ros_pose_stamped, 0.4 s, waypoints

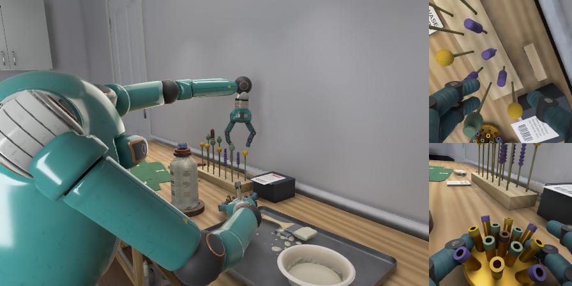R 472 223 34, 13 97 -22, 98 -10 15, 68, tips 0 -37 146, 12 60 147, -12 36 147. L 552 457 188, -8 1 -100, 99 -14 -8, 54, tips 0 39 146, 12 -31 147, -12 -31 147. Base. Camera 211 -711 447, 20 96 -21, 98 -21 -3
right_pose: {position: {x: 0.4722, y: 0.2227, z: 0.0343}, orientation: {x: -0.548, y: -0.556, z: -0.500, w: 0.374}}
right_gripper: {position: 0.0678}
right_thumb: {thumb_x: 0.0000, thumb_y: -0.0372, thumb_z: 0.1463}
right_index: {index_x: 0.0115, index_y: 0.0599, index_z: 0.1467}
right_middle: {middle_x: -0.0115, middle_y: 0.0357, middle_z: 0.1470}
left_pose: {position: {x: 0.5523, y: 0.4567, z: 0.1883}, orientation: {x: -0.755, y: -0.655, z: 0.027, w: 0.030}}
left_gripper: {position: 0.0536}
left_thumb: {thumb_x: 0.0000, thumb_y: 0.0395, thumb_z: 0.1457}
left_index: {index_x: 0.0115, index_y: -0.0313, index_z: 0.1473}
left_middle: {middle_x: -0.0115, middle_y: -0.0312, middle_z: 0.1472}
base: {forward: 0.0000, left: 0.0000, turn_left: 0.000}

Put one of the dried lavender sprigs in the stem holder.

right_pose: {position: {x: 0.4724, y: 0.2227, z: 0.0337}, orientation: {x: -0.549, y: -0.556, z: -0.499, w: 0.374}}
right_gripper: {position: 0.0532}
right_thumb: {thumb_x: 0.0000, thumb_y: -0.0350, thumb_z: 0.1453}
right_index: {index_x: 0.0115, index_y: 0.0602, index_z: 0.1467}
right_middle: {middle_x: -0.0115, middle_y: 0.0202, middle_z: 0.1440}
left_pose: {position: {x: 0.5522, y: 0.4576, z: 0.1814}, orientation: {x: -0.755, y: -0.655, z: 0.027, w: 0.030}}
left_gripper: {position: 0.0278}
left_thumb: {thumb_x: 0.0000, thumb_y: 0.0232, thumb_z: 0.1456}
left_index: {index_x: 0.0115, index_y: -0.0217, index_z: 0.1471}
left_middle: {middle_x: -0.0115, middle_y: -0.0214, middle_z: 0.1462}
